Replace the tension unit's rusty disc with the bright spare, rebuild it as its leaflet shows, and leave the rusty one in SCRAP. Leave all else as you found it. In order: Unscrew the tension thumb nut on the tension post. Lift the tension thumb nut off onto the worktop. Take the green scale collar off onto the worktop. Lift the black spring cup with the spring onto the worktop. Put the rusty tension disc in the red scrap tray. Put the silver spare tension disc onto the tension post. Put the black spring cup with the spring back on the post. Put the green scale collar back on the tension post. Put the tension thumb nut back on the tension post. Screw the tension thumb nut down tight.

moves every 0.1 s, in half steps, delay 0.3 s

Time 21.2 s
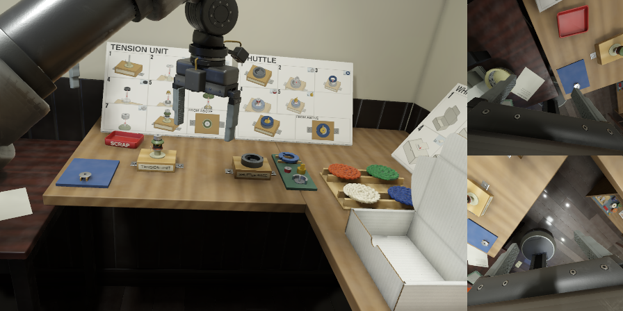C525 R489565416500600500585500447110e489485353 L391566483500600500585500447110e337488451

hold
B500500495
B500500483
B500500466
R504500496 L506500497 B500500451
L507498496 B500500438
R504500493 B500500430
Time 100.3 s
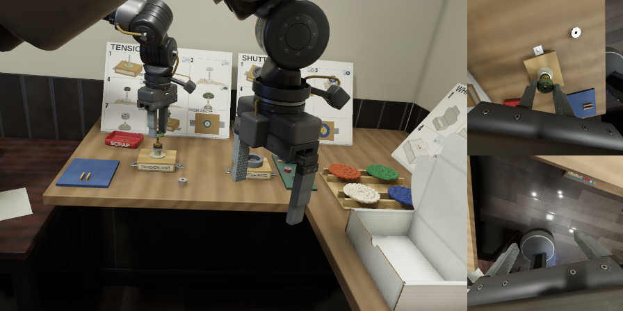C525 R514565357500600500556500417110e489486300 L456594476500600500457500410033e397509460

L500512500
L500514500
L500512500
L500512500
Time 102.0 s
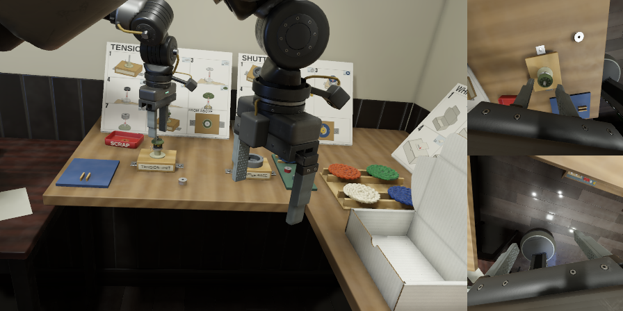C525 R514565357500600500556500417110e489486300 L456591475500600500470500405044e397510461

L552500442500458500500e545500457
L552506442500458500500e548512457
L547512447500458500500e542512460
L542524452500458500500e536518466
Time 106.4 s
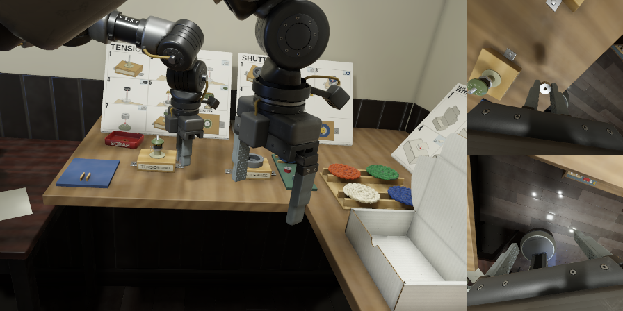C525 R514565357500600500556500417110e489486300 L476601453500600500550500413020e416520446

L445472564500458500500e449472543
L436484572499460501500e443486551
L434492573499462501500e443496551
L445506561500470500500
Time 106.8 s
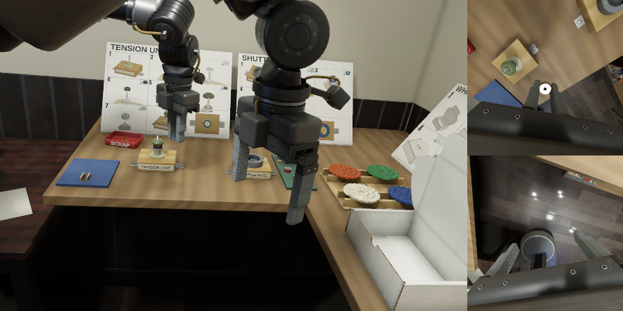C525 R514565357500600500556500417110e489486300 L469589461500600500574500432020e409510449

L461516543501478501500
L480524522500488500500
L493528510
L499522501
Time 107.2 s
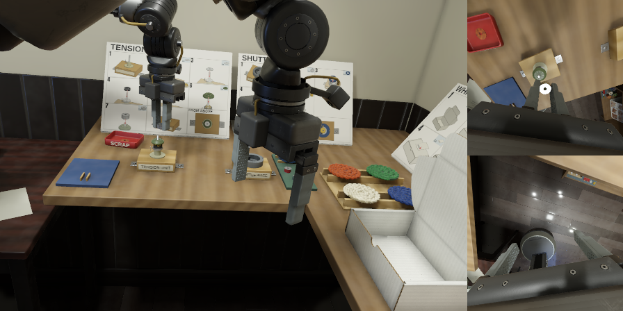C525 R514565357500600500556500417110e489486300 L458588474500600500587500451020e399509458

hold
hold
hold
hold
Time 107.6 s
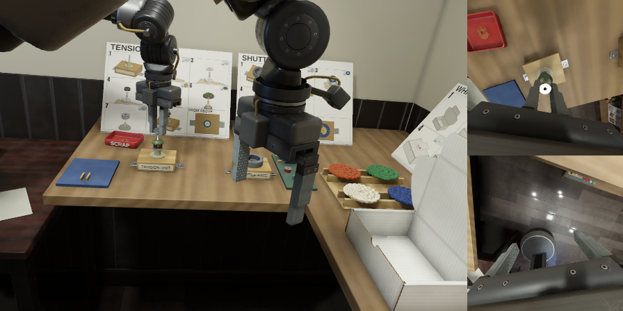C525 R514565357500600500556500417110e489486300 L456592476500600500589500454020e397512462

L501502499
L500504497
L499506499
L499506499
L500506500
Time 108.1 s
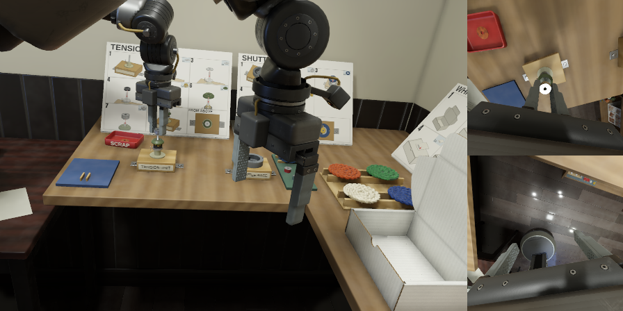C525 R514565357500600500556500417110e489486300 L456592476500600500589500454020e397512462

L500506500
L500508500
L499510499
L499510499
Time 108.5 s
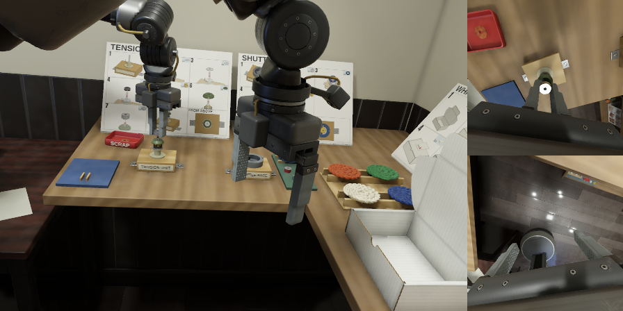C525 R514565357500600500556500417110e489486300 L456594476500600500589500454020e397512462

hold
hold
L500500500500550500500
L500500500500600500500e503478489
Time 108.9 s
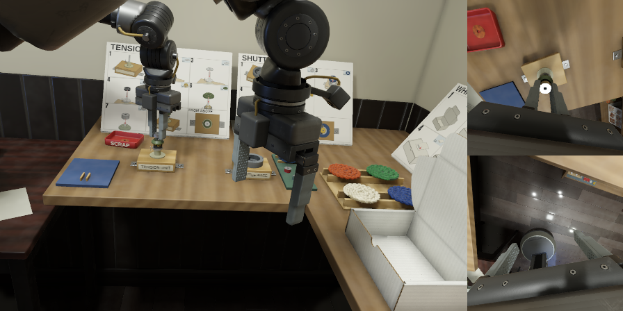C525 R514565357500600500556500417110e489486300 L456595476500600500589500454020e397514463

L500500500500634500500
L500500500500636500500
L501500499500636500500e502494496
L501500499500636500500
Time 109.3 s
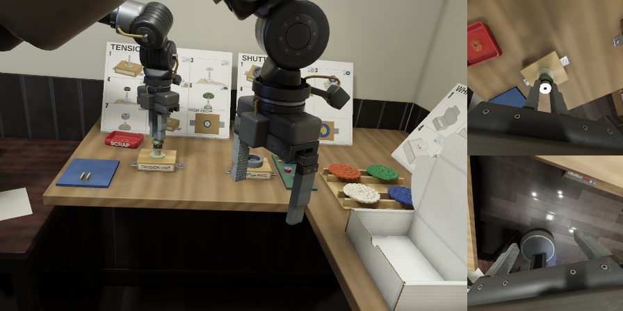C525 R514565357500600500556500417110e489486300 L456595476500600500572500431020e397512462

L501500499500636500500e497504503
L501500499501638499500e500504503
L501500499500636500500e498506504
L501500499500638500500
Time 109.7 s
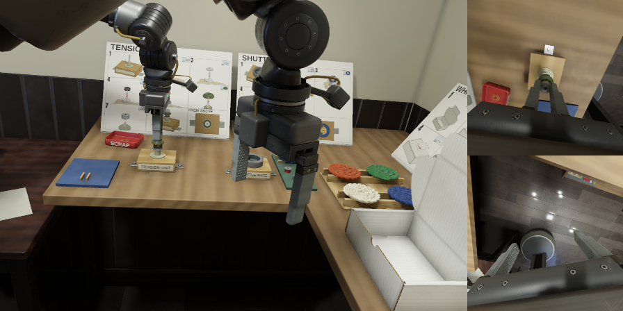C525 R514565357500600500556500417110e489486300 L456595476500600500492500400020e397509460

L501500499500636500500e499498499
L500500497500638500500e499502501
L500500497500638500500e498508504
L500500497500636500500
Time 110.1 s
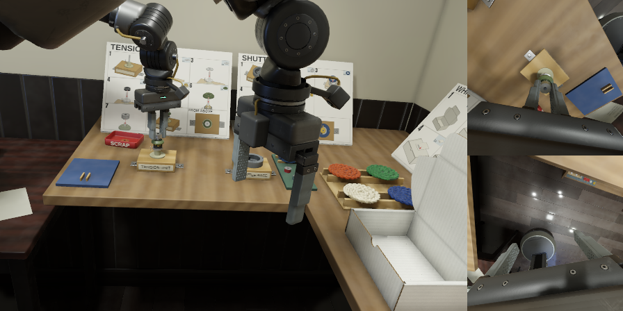C525 R514565357500600500556500417110e489485300 L456596476500600500417500445020e397509460

L500500497500636500500e500500500
L500500497500640500500e499502501
L500500497499638501500e498508504
L499500499499636501500
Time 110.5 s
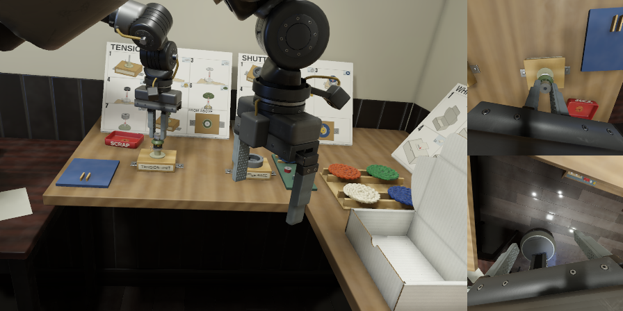C525 R514565357500600500556500417110e489486300 L456596476500600500405500530020e397509460

L499502499499638501500e500500500
L499502499500638500500e499502501
L499502499500636500500e498508504
L499502499500638500500e499502501
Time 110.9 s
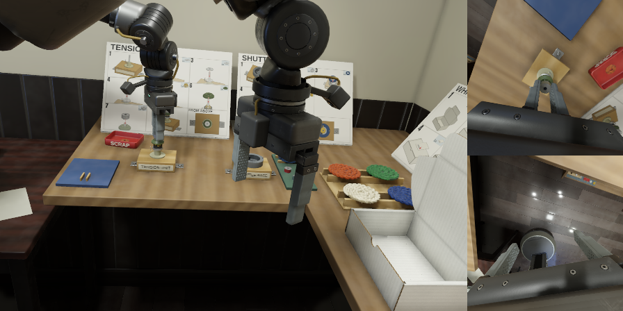C525 R514565357500600500556500417110e489485300 L456596476500600500454500589020e397510460

L499502499500638500500e500498500
L499502499500622500510e500502503
L500502500500538500507
L500500500500444500500
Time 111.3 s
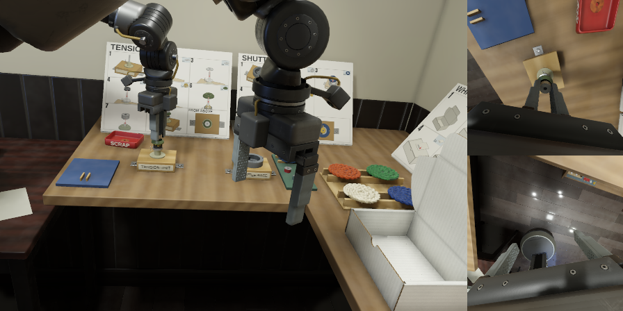C525 R514565357500600500556500417110e489486300 L456596476500600500541500591020e397510460

L499498501500380500500
L499500501499364501500e500516506
L499500501500364500500e501506501
L500500500500362500500e501500499
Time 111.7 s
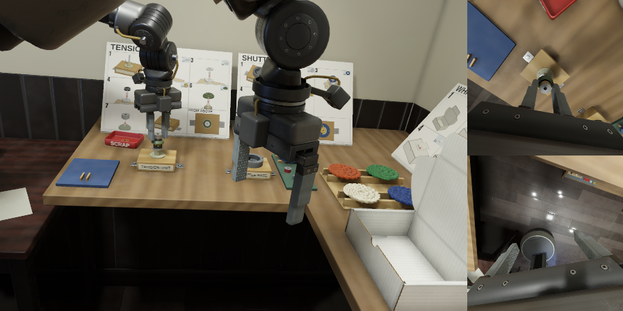C525 R514565357500600500556500417110e489485300 L456596476500600500576500565027e397511461

L500498497500362500500e500500500
L500498500500364500500e500500500
L500500500500364500500e500498500
L500500500500364500500
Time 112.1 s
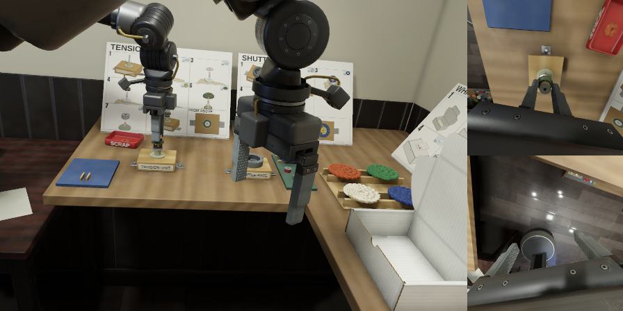C525 R514565357500600500556500417110e489486300 L456596476500600500497500600027e397513462

L500500500500362500500e500502500
L500500500500362500500e500500500
L500498500500364500500e499496499
L499498499500362500500e500500500
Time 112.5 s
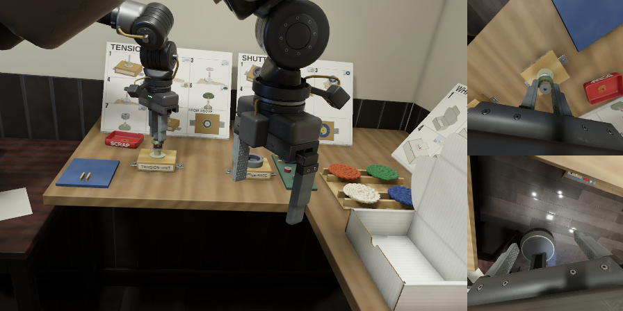C525 R514565357500600500556500417110e489485300 L456596476500600500420500560027e397513462

L499500499500364500500e501498499
L500500500500364500500e501498499
L500500500500364500500e503502500
L500500500500362500500e501500499
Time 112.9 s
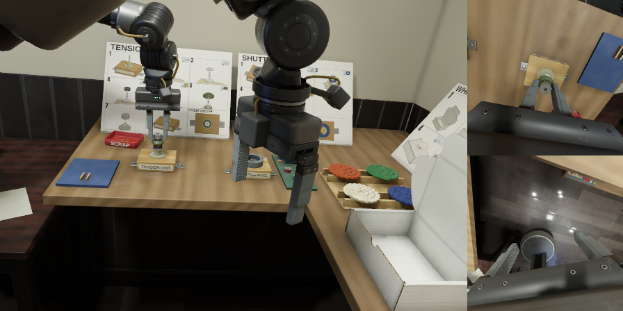C525 R514565357500600500556500417110e489486300 L456596476500600500401500486027e397514462

L500500500500362500500e499496499
L500498500500362500500e499496499
L499500499500362500500e500500500
L499500499500364500500e500506503
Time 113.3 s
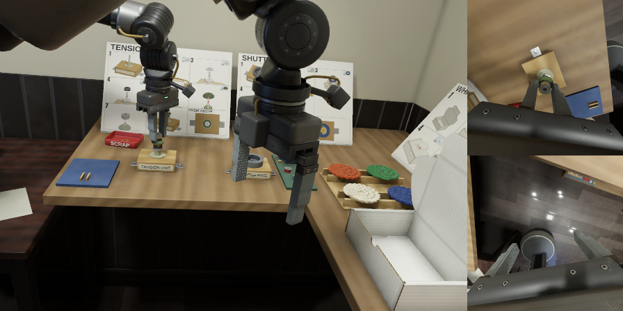C525 R514565357500600500556500417110e489486300 L456596476500600500459500409027e397514462

L500500500500364500500e497506503
L499498501500370500500
L499500501500410500500
L500500500
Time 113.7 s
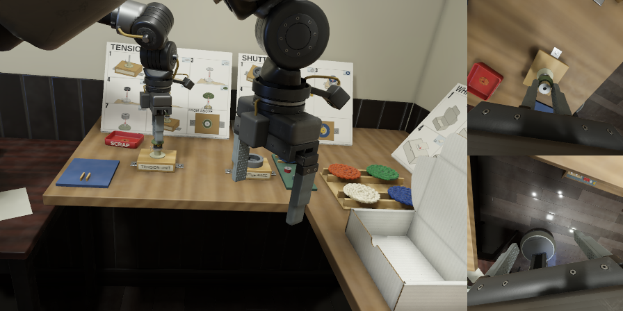C525 R514565357500600500556500417110e489486300 L456596476500600500536500407027e397513462

hold
hold
hold
L500500500500550500488e499486496
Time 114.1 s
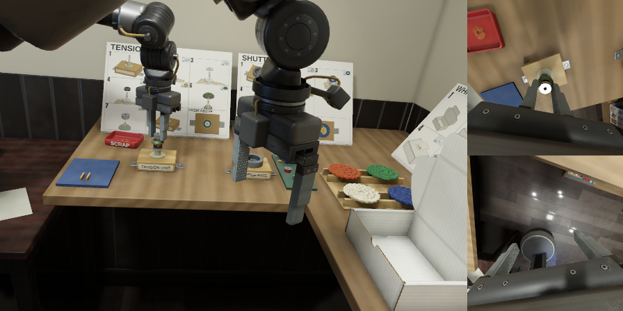C525 R514565357500600500556500417110e489486300 L456596476500600500589500454027e397515463

L500500500500600500500
L500498500500634500500
L499498499500636500500e497472489
L499498499500638500500e497478491
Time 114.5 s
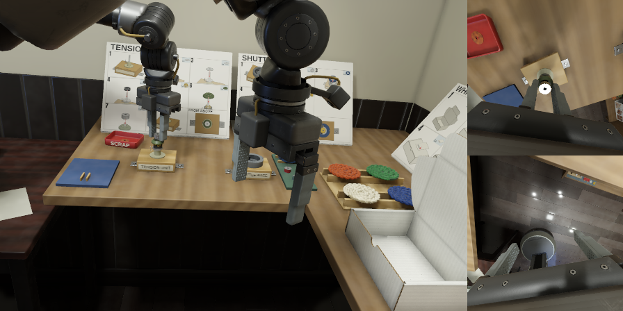C525 R514565357500600500556500417110e489485300 L456596476500600500579500439027e397515463

L499498499500638500500e500488494
L499498499500636500493
L499498499500638500504e503498497
L499498499500636500500e503502500
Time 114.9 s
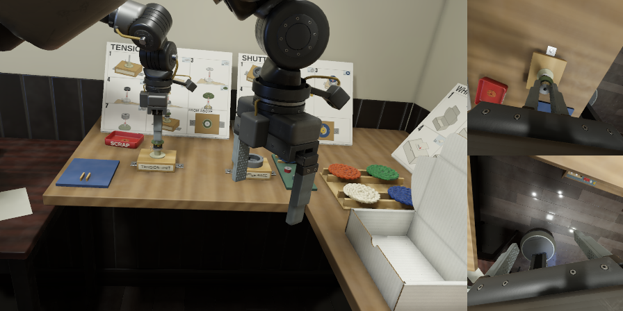C525 R514565357500600500556500417110e489486300 L456596476500600500502500400020e397510461

L499498499500638500500e501504501
L499498499500636500500e501498499
L500498500500636500500e501500499
L500498500500636500500e500502500
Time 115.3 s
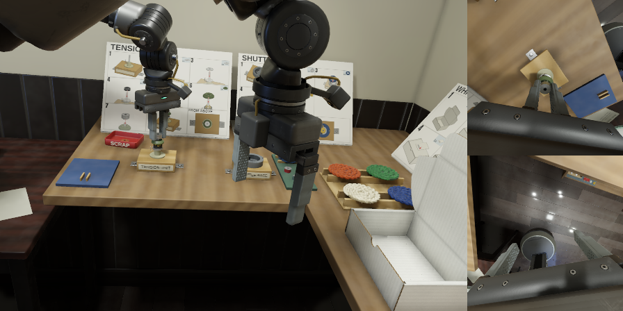C525 R514565357500600500556500417110e489486300 L456596476500600500423500436020e397510461

L500498500500636500500e499504501
L500498500500636500500
L500498500500638500500e500500500
L500498500500638500500e499502501
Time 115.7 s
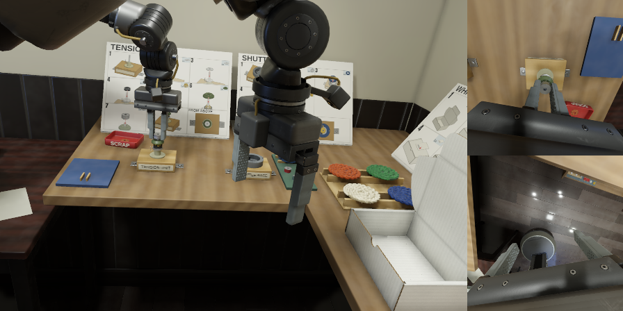C525 R514565357500600500556500417110e489485300 L456596476500600500402500520020e397510461

L500498500500638500500e497504503
L500498500500638500500e497498500
L500498500500636500500e497498500
L501498499500638500500e497498500
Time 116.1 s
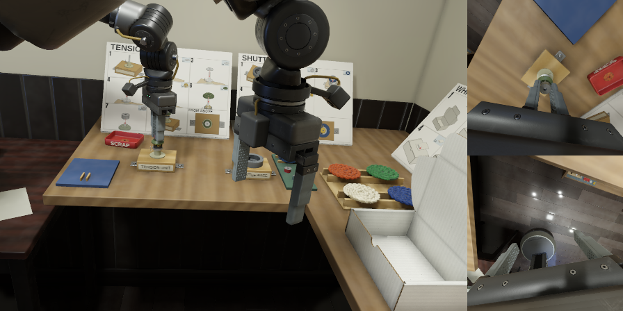C525 R514565357500600500556500417110e489485300 L456596476500600500455500589020e397510461

L500498497500638500500e497498500
L500498497500636500500
L500498497500622500510e499500501
L500498497500540500507
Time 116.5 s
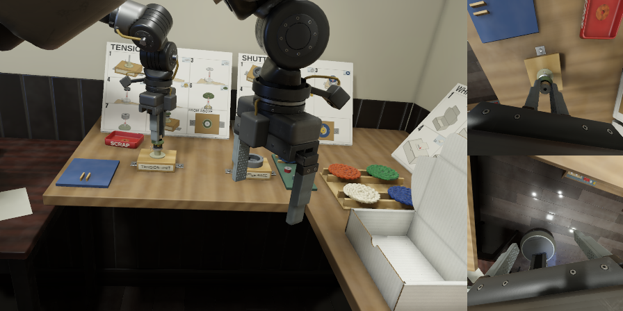C525 R514565357500600500556500417110e489486300 L456596476500600500541500591020e397510460

L500498497499444499500
L500500500500380500500
L499502501500364500500e498516507
L499500501500362500500e500506503
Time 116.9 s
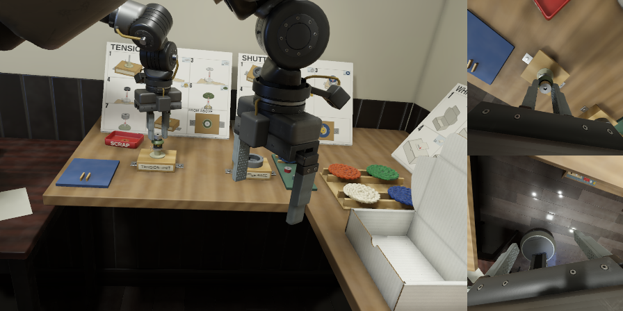C525 R514565357500600500556500417110e489485300 L456596476500600500585500552026e397510461

L499500501500362500500e499502501
L499498499500362500500e499502501
L500500500500362500500e500500500
L500500500500362500500e497498500
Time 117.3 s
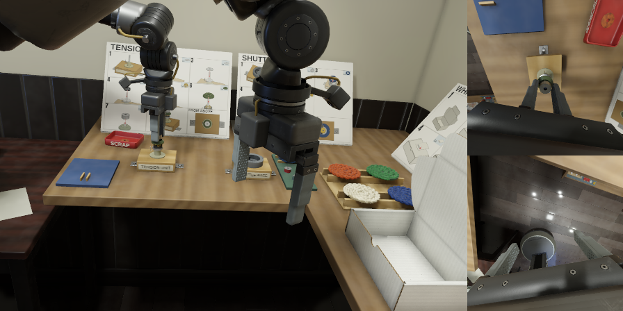C525 R514565357500600500556500417110e489486300 L456596476500600500520500598027e397513462

L500500500500362500500e500500500
L499500499500364500500e500500500
L500498500500362500500e497498500
L500498500500362500500e500500500
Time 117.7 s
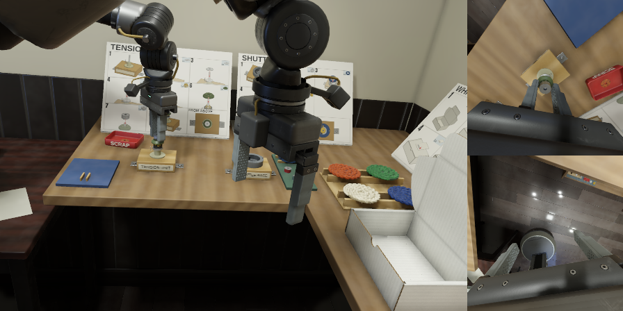C525 R514565357500600500556500417110e489485300 L456596476500600500427500569027e397513462

L500498500500364500500e501500499
L500500500500364500500e501498499
L500500500500362500500e497498500
L500500500500362500500e500500500
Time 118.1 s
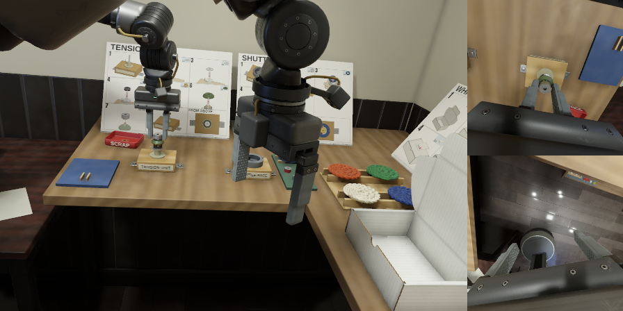C525 R514565357500600500556500417110e489486300 L456596476500600500400500497027e397513462

L499500499500362500500e500502500
L499500499500364500500e501504501
L500498500500362500500e499502501
L500500500500362500500e500500500
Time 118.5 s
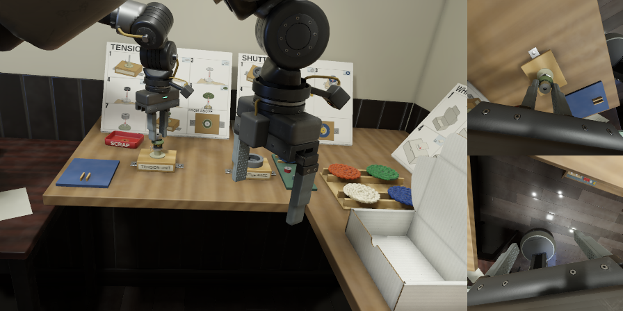C525 R514565357500600500556500417110e489486300 L456596476500600500450500414027e397513462

L500500500500362500500e500502500
L500500500500364500500e500500500
L500500500500370500500
L500498500500410500500
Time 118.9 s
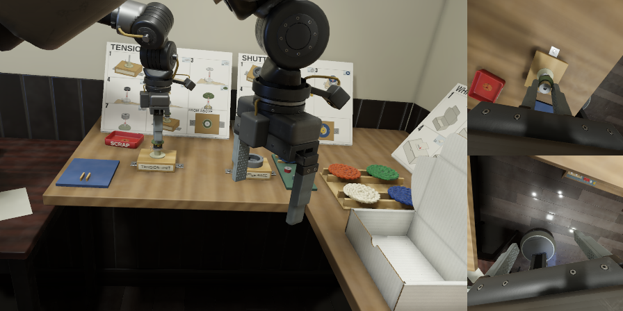C525 R514565357500600500556500417110e489486300 L456596476500600500526500403027e397513462

hold
L499500501500492500500
hold
hold
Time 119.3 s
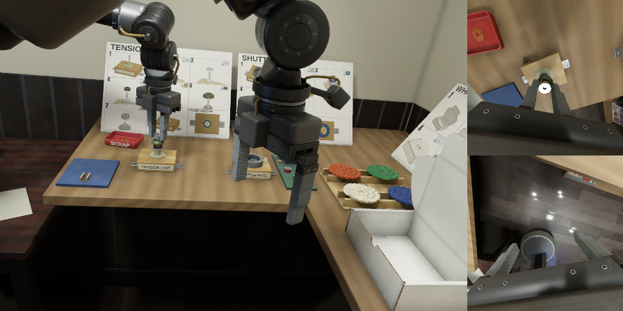C525 R514565357500600500556500417110e489485300 L456596476500600500588500453027e397515463

L501500499500550500488e497486494
L501500499500600500500
L499498499500634500500
L499498499500638500500
L499498499500638500500
